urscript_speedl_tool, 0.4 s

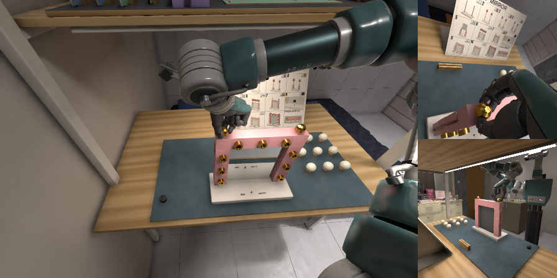R 40 304 336, 0 100 0, 59 0 81, 17, tips 14 31 124, 24 65 125, 5 62 124, -10 40 59, -21 40 54. Base. Head -17 45. Camera 592, 0 70 71, 100 0 0

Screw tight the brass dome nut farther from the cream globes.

speedl(in_tool([0.001, 0.004, 0.001, -0.01, 0.01, 1.67]), a=5)
rq_move(248)
set_thumb([0.000, 0.000, 0.000])
set_index([0.000, 0.000, 0.000])
set_middle([0.000, 0.000, 0.000])
set_ring([0.000, 0.004, -0.007])
set_little([-0.002, 0.004, -0.007])
set_base([0.000, 0.000, 0.000])
set_head([0.00, 0.00])
